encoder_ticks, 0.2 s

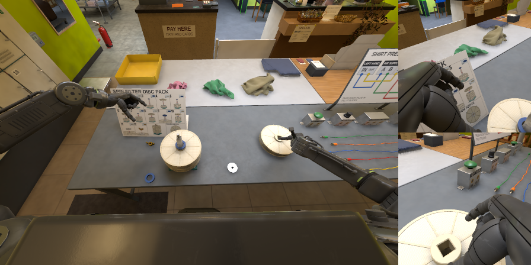R joints 15 65 -47 86 5 -42 141, 510 -496 114, 55 18 -82, 30 -95 -1, 51, tips 13 -4 104, 13 82 105, 5 36 62, -8 34 55, -18 33 50. L joints 57 73 -61 106 106 -46 14, 498 236 345, -18 -55 -82, -95 30 0, 51, tips 13 4 105, 12 -82 105, 5 -36 62, -9 -34 56, -18 -33 50. Torso joints 904. Base. Head -1 56. Camera 124 -2 742, 56 -1 -83, -2 -100 0
2216,2791,1518,3025,2105,1568,3650,51,13,-4,104,13,82,105,5,36,62,-8,34,55,-18,33,50,2691,2879,1350,3255,3256,1529,2211,51,13,4,105,12,-82,105,5,-36,62,-9,-34,56,-18,-33,50,904,0,0,2048,2038,2685

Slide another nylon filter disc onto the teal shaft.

2222,2750,1519,2970,2079,1576,3651,51,13,-5,104,13,82,105,5,36,61,-8,34,55,-17,32,50,2691,2880,1350,3255,3256,1529,2210,50,12,4,105,12,-82,105,5,-37,62,-9,-34,56,-18,-33,50,904,0,0,2048,2037,2685
